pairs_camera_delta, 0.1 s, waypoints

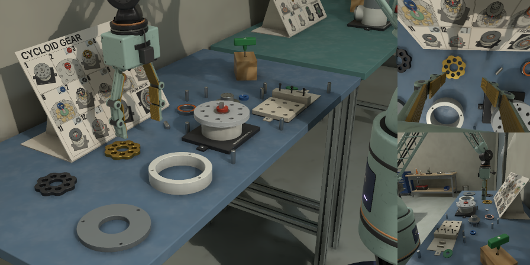R -154 -28 1380, 4 90 44, 64 -36 68, 114. Base. Camera 653, -2 -90 -44

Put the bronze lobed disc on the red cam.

position x=-40 y=+32 z=+0 rotation rx=-0.1 ry=-0.9 rz=+1.4 | base forward=+0 left=+0 turn_left=+0.0
